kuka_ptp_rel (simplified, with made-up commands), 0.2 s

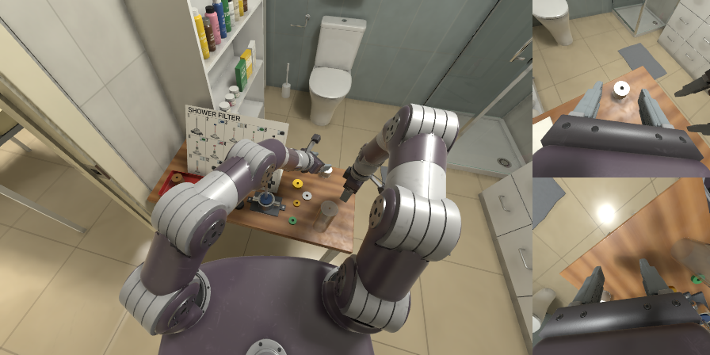R joints 19 31 35 88 0 26 -69, 432 -321 91, 0 0 -100, -77 64 0, 64. L joints -35 47 41 53 126 19 40, 554 -224 127, 46 -64 -61, -81 -58 0, 64. Torso joints 731. Base. Head 0 56. Camera 14 -2 815, 56 0 -83, 0 -100 0

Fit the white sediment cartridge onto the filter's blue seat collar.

R: PTP_REL {A1 0.00, A2 -0.08, A3 0.04, A4 0.08, A5 0.00, A6 -0.06, A7 0.01}
L: PTP_REL {A1 -1.22, A2 11.01, A3 -7.64, A4 -5.21, A5 -3.77, A6 -1.56, A7 4.50}
